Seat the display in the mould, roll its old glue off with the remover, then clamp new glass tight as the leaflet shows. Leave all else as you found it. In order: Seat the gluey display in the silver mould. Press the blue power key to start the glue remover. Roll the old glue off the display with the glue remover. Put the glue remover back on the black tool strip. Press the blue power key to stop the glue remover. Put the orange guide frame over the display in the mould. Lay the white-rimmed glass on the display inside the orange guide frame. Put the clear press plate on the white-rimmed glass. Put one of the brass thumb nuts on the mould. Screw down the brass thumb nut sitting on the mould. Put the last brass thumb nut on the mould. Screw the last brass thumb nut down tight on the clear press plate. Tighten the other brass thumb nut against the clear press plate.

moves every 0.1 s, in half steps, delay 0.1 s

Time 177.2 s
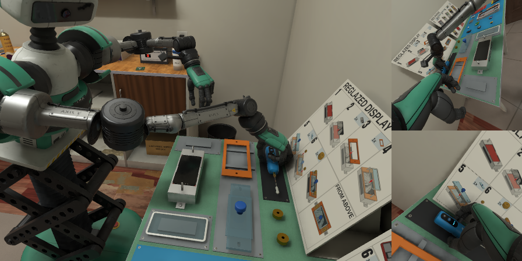C531 R561627413503600504599497489041t516519624i523575625m506575625r490538572l479535570e459573376 L503599460501600499441501581042t515482624i524425625m506424625r490460566l479461560e439564547

Rr500500498l500503493
Rr500500498l501501496
hold
Rl500500499
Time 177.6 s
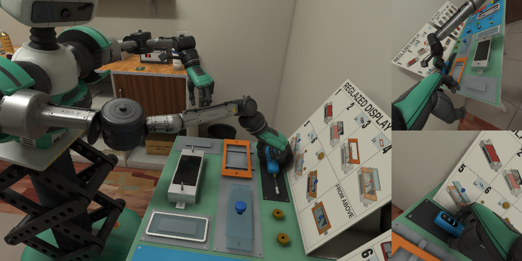C531 R561627414503600504599497489041t516519624i523574625m506575625r490539568l479538562e459573376 L503599460501600499441501581042t515482624i524425625m506424625r490460566l479461560e439564547

Rr500501499l500501499
R500498500
R500488500r500501499l500501499
R500474500
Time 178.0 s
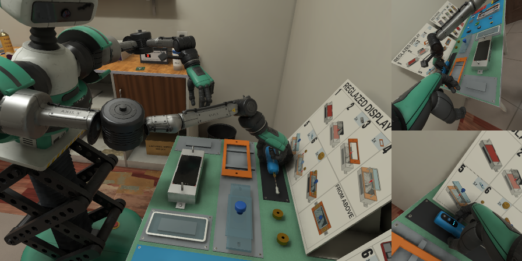C531 R561627413503600504599497489041t516519624i523574625m506575625r490539567l479538561e459573376 L503599460501600499441501581042t515482624i524425625m506424625r490460566l479461560e439564547

R499456502e504472485
R497444503503500500500e504464480
R494454508512500495500e501480459
R487472515525500492500
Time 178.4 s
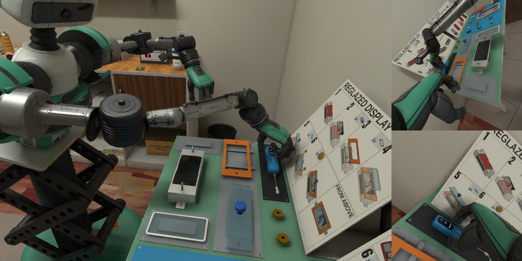C531 R561618414504600506599497489041t516519624i523574625m506575625r490540567l479539560e459568372 L503599461501600499441501581042t515482624i524425625m506424625r490460566l479461560e439564547

R480494520532500490500
R479500522536500489500
R482502521536500489500
R483504520532500490500
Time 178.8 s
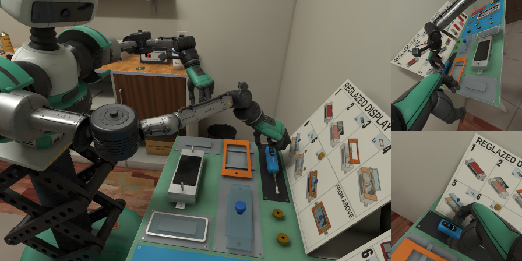C531 R558616419512596527599492487041t516519624i523574625m506575625r490540567l479539560e457574359 L503599460501600499441501581042t515482624i524425625m506424625r490460566l479461560e439564547

R487504518525500492500
R488504514521500494500
R492500509515500494500
R495500506510500498500
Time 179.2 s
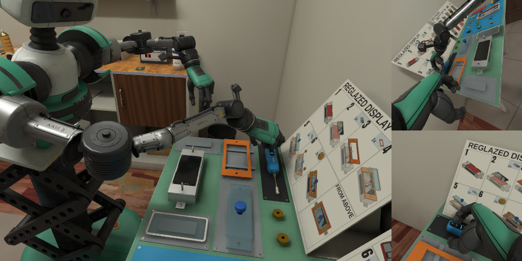C531 R555617423517589543598489485041t516519624i523574625m506575625r490540567l479539560e455578354 L503599461501600499441501581042t515482624i524425625m506424625r490460566l479461560e439564547

hold
hold
hold
hold
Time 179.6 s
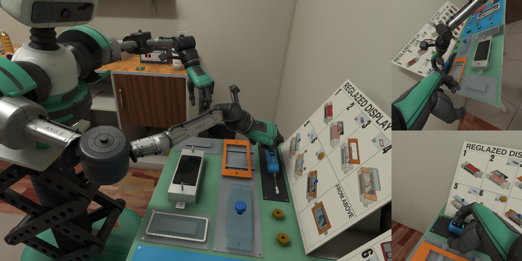C531 R555616424517587545598489485041t516519624i523574625m506575625r490540567l479539560e454579354 L503599460501600499441501581042t515482624i524425625m506424625r490460566l479461560e439564547

hold
hold
hold
hold
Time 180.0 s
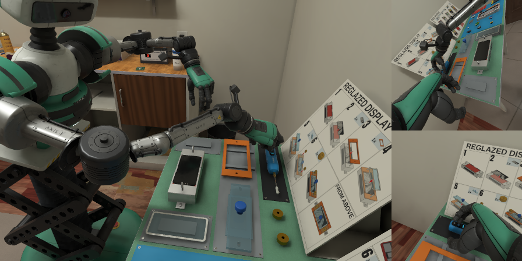C531 R555617423517587545598489485041t516519624i523574625m506575625r490540567l479539560e454579354 L503599460501600499441501581042t515482624i524425625m506424625r490460566l479461560e439564547

hold
hold
hold
hold
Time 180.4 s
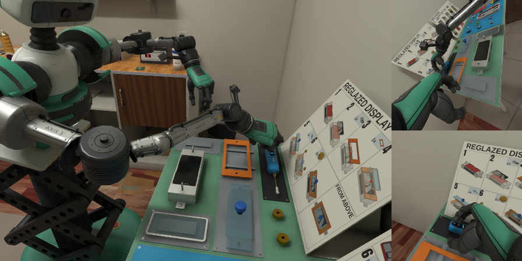C531 R555617423517587545598489485041t516519624i523574625m506575625r490540567l479539560e454579354 L503599460501600499441501581042t515482624i524425625m506424625r490460566l479461560e439564547

hold
hold
R498504499501500498500
R497510497
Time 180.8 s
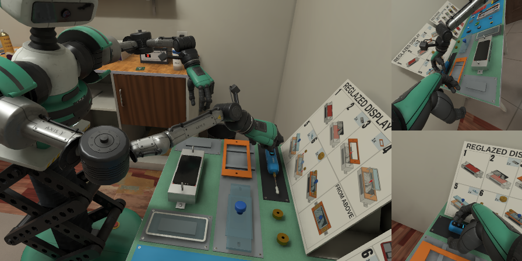C531 R555617424517587545598489485041t516519624i523574625m506575625r490540567l479539560e454579354 L503599460501600499441501581042t515482624i524425625m506424625r490460566l479461560e439564547

R497510497
R497506500500498500500
R499504502
hold
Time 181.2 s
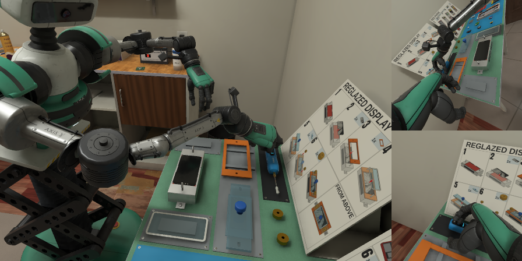C531 R555618423517587546598488486041t516519624i523574625m506575625r490540567l479539560e454580353 L503599460501600499441501581042t515482624i524425625m506424625r490460566l479461560e439564547

R500502500
R500502500
R500504500
hold
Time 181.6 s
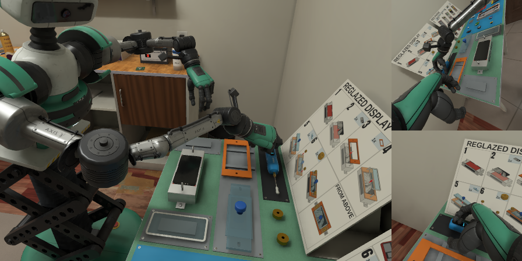C531 R555619423517587546598488486041t516519624i523574625m506575625r490540567l479539560e454580354 L503599460501600499441501581042t515482624i524425625m506424625r490460566l479461560e439564547

R500506500m500500501
R500506500m500501501
R500506500
R500500500
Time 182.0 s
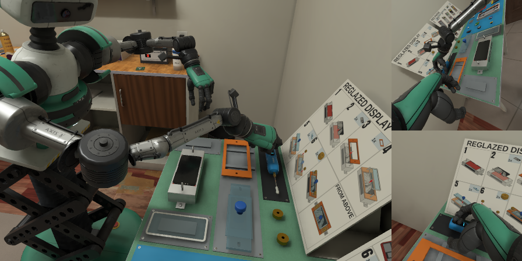C531 R555619423517587546598488486040t516519624i523574625m507573625r490540567l479539560e454581354 L502599460501600499441501581042t515482624i524425625m506424625r490460566l479461560e439564547

hold
Rm499503501
hold
Rm499503501
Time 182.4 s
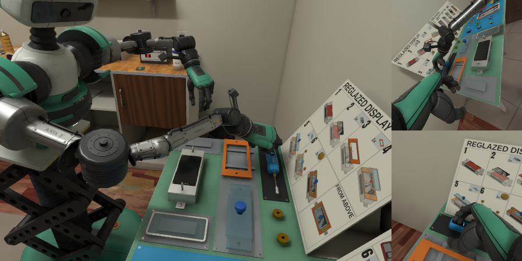C531 R555619423517587546598488486041t516519624i523574625m506574625r490540567l479539560e454580354 L503599460501600499441501581042t515482624i524425625m506424625r490460566l479461560e439564547

hold
R500500500t499498500i500503500m500505501
R497488500499500502500t499492500i500508500m500511501
R493472499496500502500t500487500i500513500m500518500
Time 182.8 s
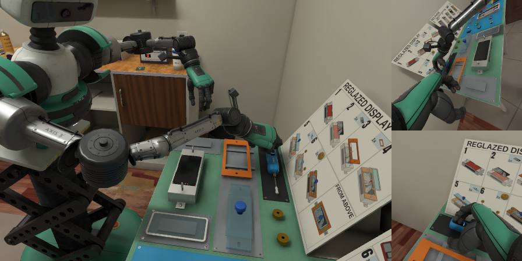C531 R555619423517587546598488486044t515518624i523576625m506577625r490540567l479539560e454580354 L503599460501600499441501581042t515482624i524425625m506424625r490460566l479461560e439564547

R483468499489502504500t500484500i500516500m500518499
R471478497481502507500t500483500i500516500m500515499
R460490498473502511500t500483499i500514501m500513500
R457494498470502511500t500487498i500510500m500510500
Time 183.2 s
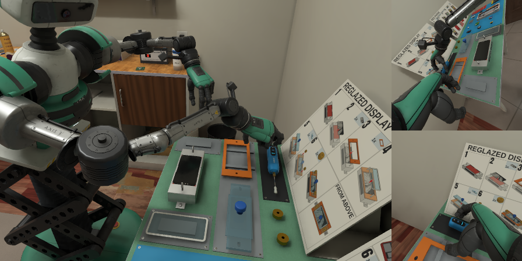C531 R551615423515592537598490486085t515498624i523596625m506599625r490540567l479539560e455576352 L503599460501600499441501581042t515482624i524425625m506424625r490460566l479461560e439564547

R454496498468502513500t500493499
R453498497468502513500i500504499
R453500497468500513500
R456502497470500511500e508474512
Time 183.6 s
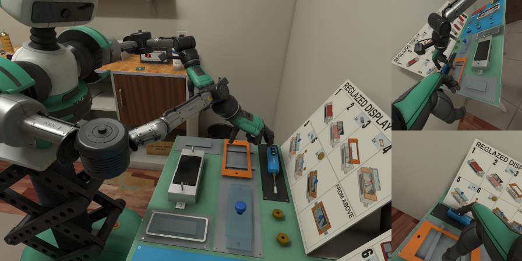C531 R541614421507598516599495486096t515488623i524605625m506606625r490540567l479539560e456572353 L503599460501600499441501581042t515482624i524425625m506424625r490460566l479461560e439564547

R464514499475502511500
R474528499481502507500
R486536498
R494530500496500502500
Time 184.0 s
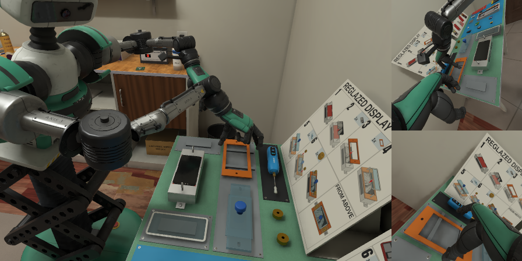C531 R534618420501600500599499485096t515488623i524606624m506606625r490540567l479539560e456571356 L503599461501600499441501581042t515482624i524425625m506424625r490460566l479461560e439564547

R498518499499500502500
hold
R500500500
hold
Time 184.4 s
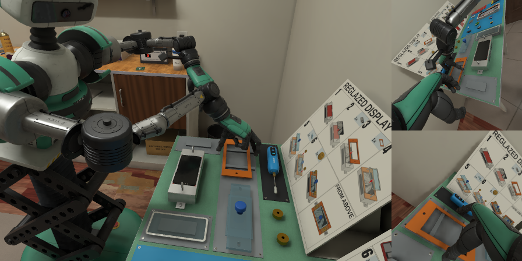C531 R534621420501600499599499485096t515488623i524606624m506606625r490540567l479539560e456572356 L503599460501600499441501581042t515482624i524425625m506424625r490460566l479461560e439564547

hold
R500516500
R499530502500498500500
R499532502
R500518500
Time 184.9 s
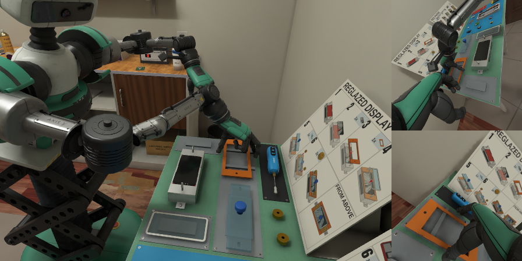C531 R534625420500600499599499486096t515488623i524606624m506606625r490540567l479539560e456574356 L503599460501600499441501581042t515482624i524425625m506424625r490460566l479461560e439564547

R500506500501500498500
hold
hold
R500500500
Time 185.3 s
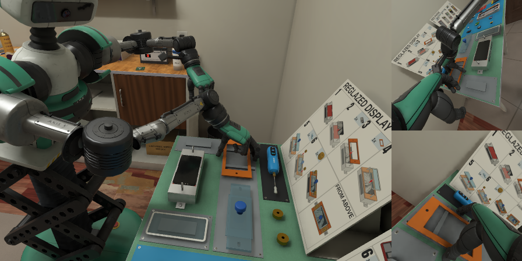C531 R534627420501600500599499486096t515488623i524606624m506606625r490540567l479539560e456575356 L503599460501600499441501581042t515482624i524425625m506424625r490460566l479461560e439564547

R500502500
hold
R500504500
R500504500
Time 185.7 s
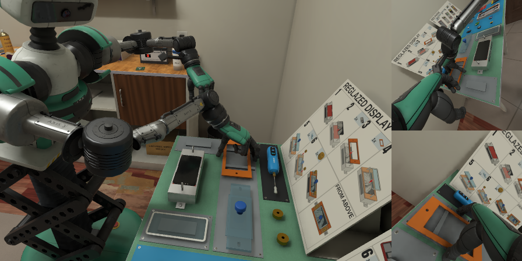C531 R534627420501600500599499486096t515488623i524606624m506606625r490540567l479539560e456575356 L503599460501600499441501581042t515482624i524425625m506424625r490460566l479461560e439564547

R500504500
R500500500
hold
hold
Rm501500500
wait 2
R498496499t500503501i500496501m500495500
R498494499t500509501i500491501m500490500
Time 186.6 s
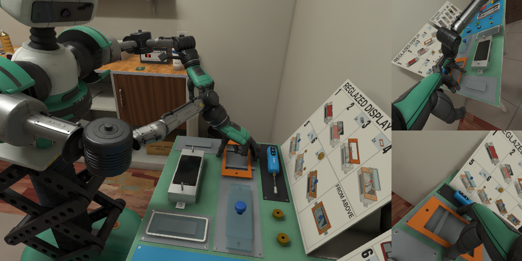C531 R534627420501600500599499486096t515489623i524605625m507606625r490540567l479539560e456575356 L503599460501600499441501581042t515482624i524425625m506424625r490460566l479461560e439564547

R498494499499500502500t500505501i500495501m500498500
Rt500507502i500498501m500496501r500501498l500500498
Rt500511502i500495501m500494501r500500497l501500497
Rt500513502i500493501m500491500r500500497
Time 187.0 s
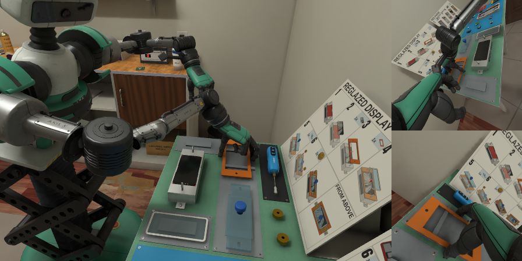C531 R534627420500600499599499486087t515497625i524599626m506599626r490540565l479539558e456575356 L503599460501600499441501581042t515482624i524425625m506424625r490460566l479461560e439564547

Rr500500497l501501497
Rr500500497
Rm500495500r500500497l500500498
Rr500500497l500500498
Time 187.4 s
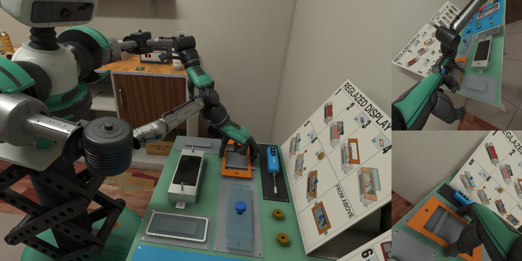C531 R534627420500600499599499486086t515497625i524597626m507598625r490540561l479540555e456575356 L503599460501600499441501581042t515482624i524425625m506424625r490460566l479461560e439564547

Rl500500498
R500496500r500501497l500501498
R500490500
R500480500
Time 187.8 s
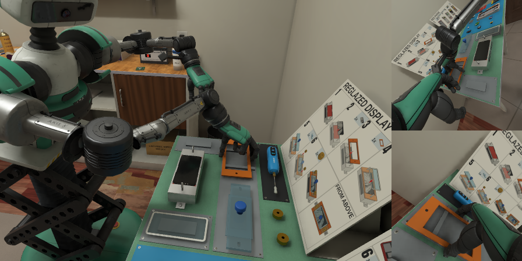C531 R534626420500600499599499486086t515497625i524598626m507598625r490541558l479540553e456575356 L503599460501600499441501581042t515482624i524425625m506424625r490460566l479461560e439564547

R498466499t501511501r500501498l500501498
R497450497
R491436495
R475436486r499502499
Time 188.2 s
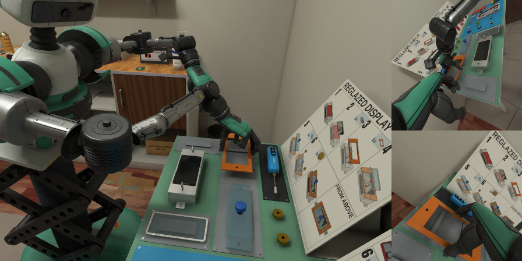C531 R533617420501600499599499486086t515497625i524598626m507598625r490542556l478541551e456571355 L503599460501600499441501581042t515482624i524425625m506424625r490460566l479461560e439564547

R449446470e486478446
R429464453e475486427
R417484446e465496421
R413496445e459502421
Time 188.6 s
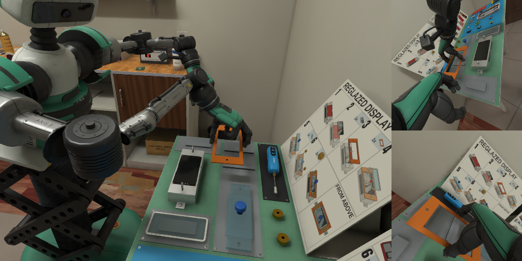C531 R521609412501600499599499486086t515497625i524598626m507598625r490543556l478541551e452568342 L503599460501600499441501581042t515482624i524425625m506424625r490460566l479461560e439564547

R410502445e454504424
R413502448500502503500e451504427
R419500450e451502437
R430502456e456502447
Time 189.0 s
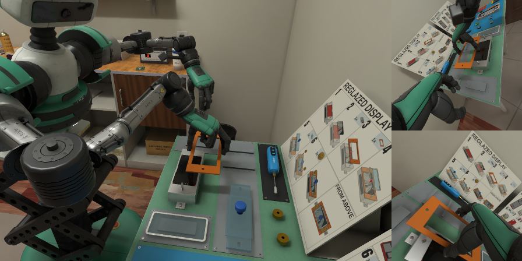C531 R504609402501600500599499485086t515497625i524598626m507598625r490543556l478541551e442569328 L503599460501600499441501581042t515482624i524425625m506424625r490460566l479461560e439563547

R442504464e461500456
R458510475
R476516485
R490516494
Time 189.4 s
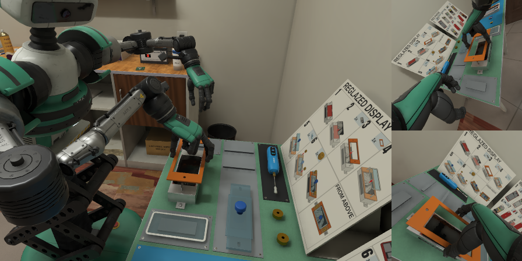C531 R495611396501600500599499485086t515497625i524598626m507598625r490543556l478541551e436570321 L503599460501600499441501581042t515482624i524425625m506424625r490460566l479461560e439564547

R497510497t499510501
hold
hold
hold
hold
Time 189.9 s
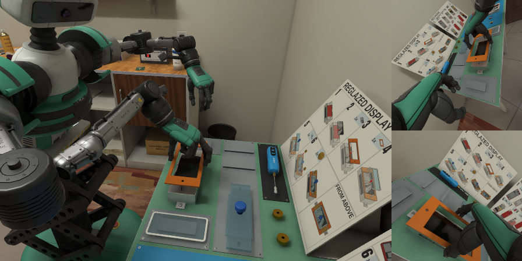C531 R495612396500600500599500485086t514497625i524598626m507598625r490543556l478541551e436570321 L503599460501600499441501581042t515482624i524425625m506424625r490460566l479461560e439564547

R499500502498500499500
R499502502497502497500
R499502504496502499500
R499504504494502500500
R500506503496500499500
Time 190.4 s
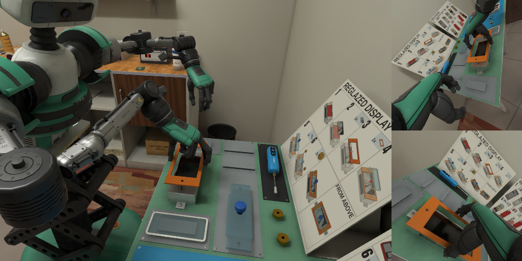C531 R494613396501600497599499484086t514497625i524598626m507598625r490543556l478541551e437570322 L503599460501600499441501581042t515482624i524425625m506424625r490460566l479461560e439564547

R499508502
R498508499498500499500t501511501
R498508499
R500510500
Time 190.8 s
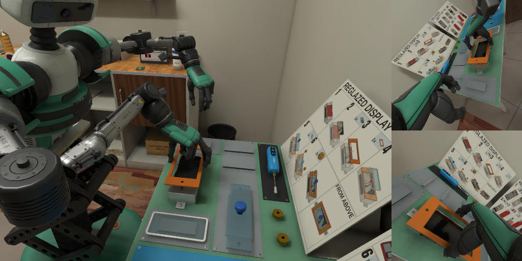C531 R494615396502600495599498484086t515497625i524598626m507598625r490543556l478541551e437571323 L503599460501600499441501581042t515482624i524425625m506424625r490460566l479461560e439564547

R500510500
R500510500
R500510500
R499508502
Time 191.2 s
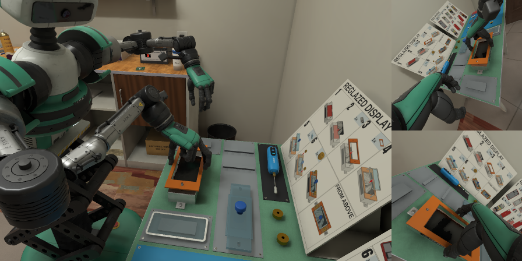C531 R494617396502600495599498484086t515497625i524598626m507598625r490543556l478541551e437572323 L503599460501600499441501581042t515482624i524425625m506424625r490460566l479461560e439564547

hold
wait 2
R500500500
R503502500
R502504501
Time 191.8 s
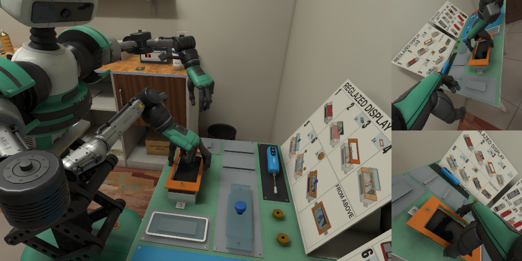C531 R494618396502600495599498484086t515497625i524598626m507598625r490543556l478541551e437572323 L503599460501600499441501581042t515482624i524425625m506424625r490460566l479461560e439564547

hold
R499504502
R497506500
hold
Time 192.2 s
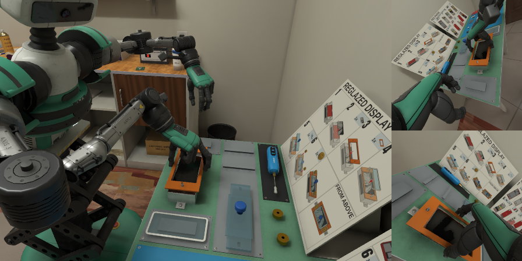C531 R495618396502600495599498484086t514497625i524597626m507598625r490543556l478541551e437573323 L503599460501600499441501581042t515482624i524425625m506424625r490460566l479461560e439564547

R497504497
hold
hold
R500502497
R501504498
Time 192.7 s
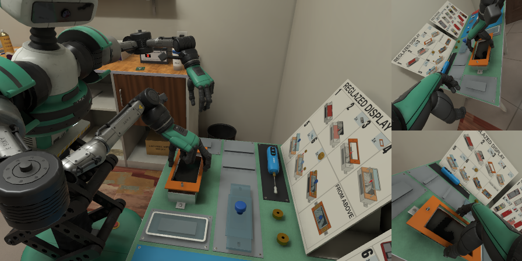C531 R494618396502600496599497484086t515498625i524598626m507598625r490543556l478541551e437573323 L503599461501600499441501581042t515482624i524425625m506424625r490460566l479461560e439564547

hold
R502500501
R502498501
hold
R500502500
hold
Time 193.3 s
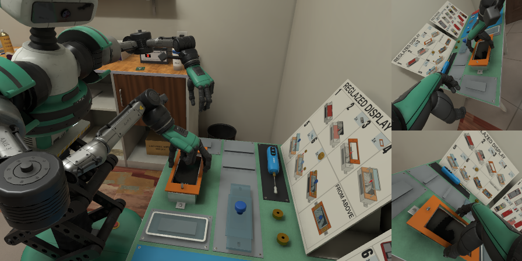C531 R494619396502600495599498484086t515497625i524598626m507598625r490543556l478541551e437573323 L503599460501600499441501581042t515482624i524425625m506424625r490460566l479461560e439564547

hold
hold
R499502502497500500500
R502502504492500501500
R502502504490500499500
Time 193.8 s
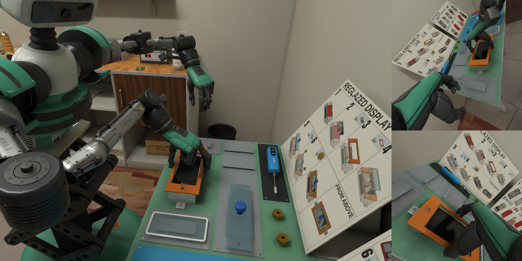C531 R494619396502600494599498484086t515497625i524598626m507598625r490543556l478541551e438573324 L503599460501600499441501581042t515482624i524425625m506424625r490460566l479461560e439564547

R500502506t502511502i499496501
R499504504
R497502503
R496502502
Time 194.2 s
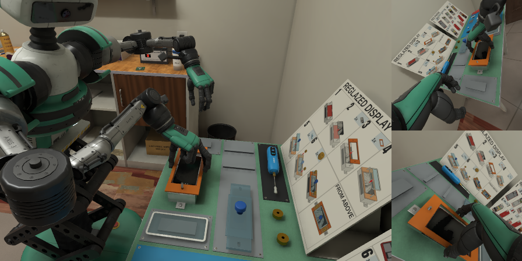C531 R494619397502600491599497484086t514497625i523598626m506597625r490543556l478541551e439573325 L503599460501600499441501581042t515482624i524425625m506424625r490460566l479461560e439564547

R496502499
R497504497
R500500497
R501500498
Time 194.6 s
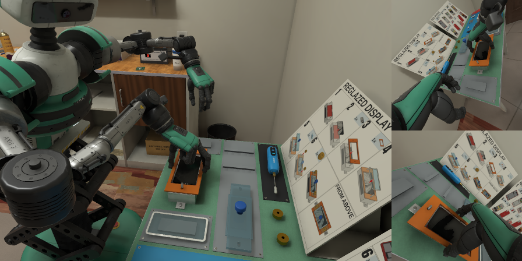C531 R494620396502600491599497485085t515498625i523598626m507598625r490543556l478541551e438573324 L503599461501600499441501581042t515482624i524425625m506424625r490460566l479461560e439564547

R504500498
R504502501
R503502503
hold
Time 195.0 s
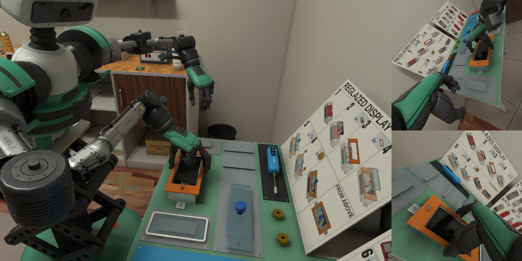C531 R494620396502600491599497485086t515497625i523598626m507597625r490543556l478541551e439573325 L502599460501600499441501581042t515482624i524425625m506424625r490460566l479461560e439564547

R500502503
hold
R497504503
R497502500
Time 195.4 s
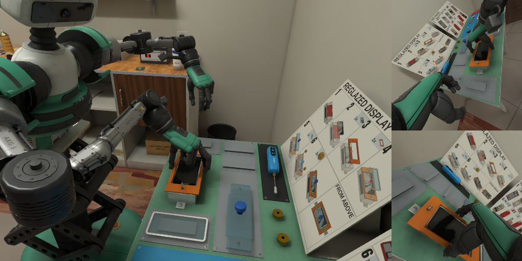C531 R494620397502600491599497485086t515497625i523598626m506597625r490543556l478541551e439574325 L503599460501600499441501581042t515482624i524425625m506424625r490460566l479461560e439564547

R496502499
R497502497
R501502498
hold
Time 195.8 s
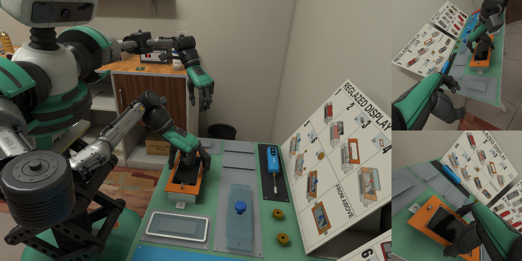C531 R494620396502600491599497485086t515498625i523598626m507598625r490543556l478541551e438574324 L503599461501600499441501581042t515482624i524425625m506424625r490460566l479461560e439564547

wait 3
R500500500t500505500i500498500m500497500
Rt501500500i500500501m500499500
Rt500499500i500501500m500501500
Rt500499500i500502500m500502500
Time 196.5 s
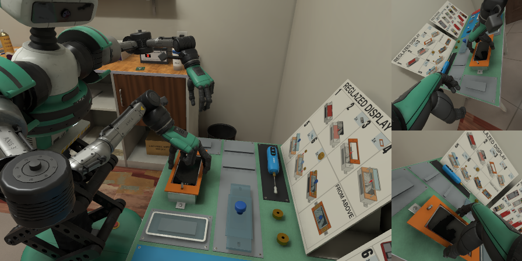C531 R494620396502600491599497485089t515495625i523600626m507599625r490543556l478541551e438574324 L503599460501600499441501581042t515482624i524425625m506424625r490460566l479461560e439564547

Rt500499500m500503500
Rt500498500i500503499m500503500
Rt500497500m500503500
Rt500497499m500504500r500498504l500500502
Rt500497499i500502499l500499503
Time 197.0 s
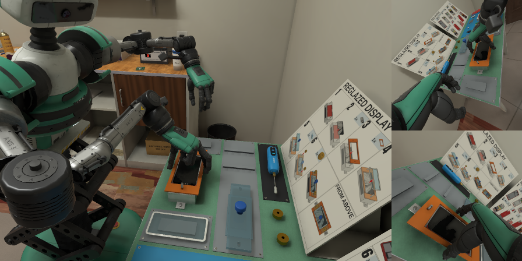C531 R494620396502600491599497485096t515492624i523602625m507603625r490543556l478541551e438574325 L503599460501600499441501581042t515482624i524425625m506424625r490460566l479461560e439564547

Ri500502500r500498507l501498506
Rt500498500
Rr500500504l500500503
Rr500500502l500500502
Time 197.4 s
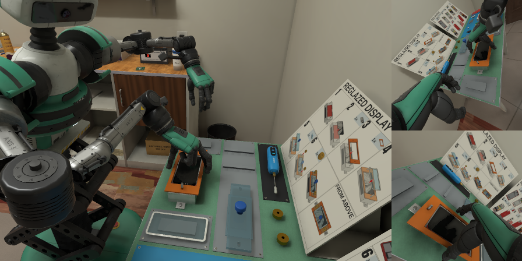C531 R494620396502600491599497485096t515489623i523604625m507605625r490541564l478540557e438574325 L503599460501600499441501581042t515482624i524425625m506424625r490460566l479461560e439564547

Rr500500502
R500494500
R500484500r500500501l501500501
R500470500
R500454500
